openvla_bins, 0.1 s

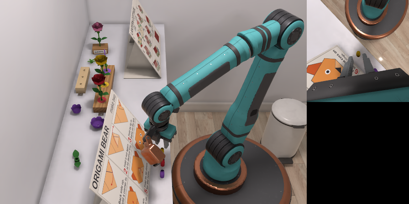R 33 158 1275, 9 63 77, 86 35 -38, 28. Base. Camera 1048, 0 -74 -67

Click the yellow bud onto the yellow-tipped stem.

128 133 132 128 128 128 66 128 128 128
